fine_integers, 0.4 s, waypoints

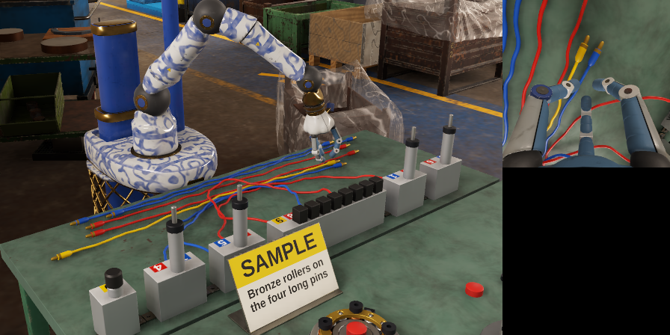R 445 368 57, 5 26 -97, 99 -16 0, 24, tips 0 -20 147, 17 10 147, -17 10 147. Base. Camera 1652 -839 764, -73 56 -40, 61 79 -1
44530,36789,5725,-22557,-19141,-3045,2364,0,-1963,14651,1722,978,14657,-1734,1000,14652,0,0,0

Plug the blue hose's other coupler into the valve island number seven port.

44949,39112,2242,-22558,-19116,-3079,2370,0,-1962,14656,1717,966,14660,-1702,991,14640,-12,1,-2
